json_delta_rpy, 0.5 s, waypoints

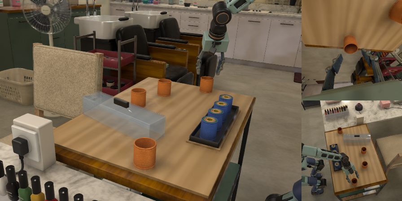R 527 -322 110, 18 -41 -89, 91 42 -1, 74. Base. Camera 231 885 443, 40 -84 -37, -90 -44 4

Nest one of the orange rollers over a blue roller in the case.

{"arm": {"position": {"x": 2.9, "y": -7.7, "z": -4.3}, "rotation": {"roll": -0.2, "pitch": -0.3, "yaw": -0.4}}}
